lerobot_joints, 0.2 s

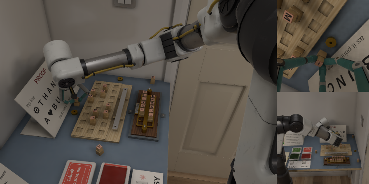R joints 7 53 -22 101 30 -93 26, 447 -561 44, 2 -37 -93, 100 -5 5, 10, tips 0 -20 200, 5 4 199, -7 3 200. Torso joints 488. Base. Camera 233 159 691, -5 -77 -64, -100 3 5
{"j1.pos": 6.6, "j2.pos": 52.7, "j3.pos": -21.8, "j4.pos": 101.0, "j5.pos": 30.1, "j6.pos": -92.9, "j7.pos": 25.7, "grip.pos": 6, "thumb_x.pos": 0.0, "thumb_y.pos": -20.1, "thumb_z.pos": 199.6, "index_x.pos": 5.2, "index_y.pos": 4.4, "index_z.pos": 199.1, "middle_x.pos": -7.1, "middle_y.pos": 3.1, "middle_z.pos": 199.5, "t1.pos": 487.7, "forward.pos": 0.0, "left.pos": 0.0, "turn_left.pos": 0.0}

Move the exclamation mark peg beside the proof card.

{"j1.pos": 7.5, "j2.pos": 52.4, "j3.pos": -25.0, "j4.pos": 100.3, "j5.pos": 27.7, "j6.pos": -92.4, "j7.pos": 23.7, "grip.pos": 0, "thumb_x.pos": 0.0, "thumb_y.pos": -8.7, "thumb_z.pos": 196.3, "index_x.pos": 3.6, "index_y.pos": -3.9, "index_z.pos": 196.7, "middle_x.pos": -7.5, "middle_y.pos": -3.1, "middle_z.pos": 198.4, "t1.pos": 487.7, "forward.pos": 0.0, "left.pos": 0.0, "turn_left.pos": 0.0}
